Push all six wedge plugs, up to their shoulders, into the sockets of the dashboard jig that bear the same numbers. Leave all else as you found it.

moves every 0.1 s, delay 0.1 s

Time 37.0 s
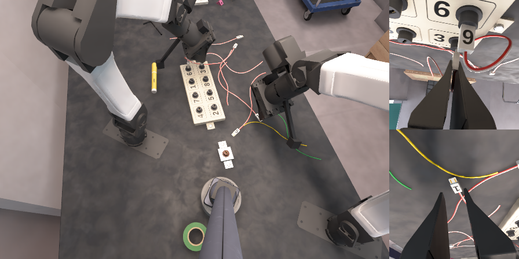C564 R552642330487594531407499464024 L508638382565574518475498597006

hold
L494508490489499513500
L502494500488499519500
L499492502489499521500
L494495499494499517500
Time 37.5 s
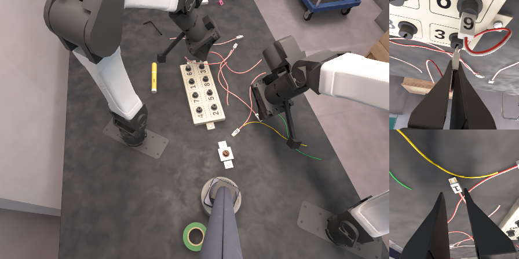C564 R552642330487594531407499464024 L509637383554584511475503597006

L493498496497500511500
hold
L501499501500500501500
hold
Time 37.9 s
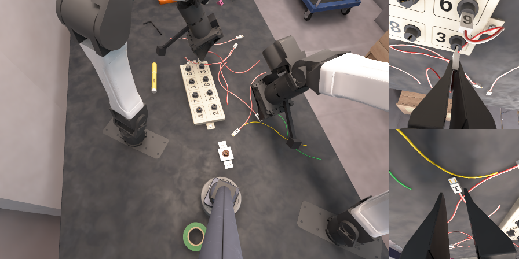C564 R552642330487594531407499464024 L507636382543590508474504597006

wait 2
L503500501502500498500
L505500501505501495500
L505500499506502492500
L504498498506502492500
